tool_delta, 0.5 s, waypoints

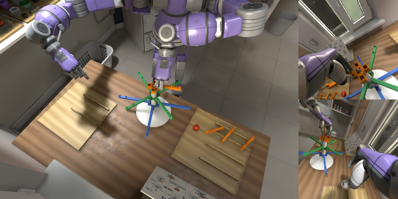R -303 601 497, 25 97 7, 63 -10 -77, 29, tips 15 16 125, 15 77 125, 6 43 74, -10 40 66. L 45 635 456, 5 100 -5, 18 4 98, 7, tips 15 -35 124, 24 -56 125, 6 -57 125, -10 -43 55. Base. Camera 918, -1 86 51, 100 1 0

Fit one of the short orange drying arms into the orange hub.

R500500501500500500501t500499500i500501500m500500500r500500500 L501500497500498500493t504475489i497512495m499513494r500500500 B500500500
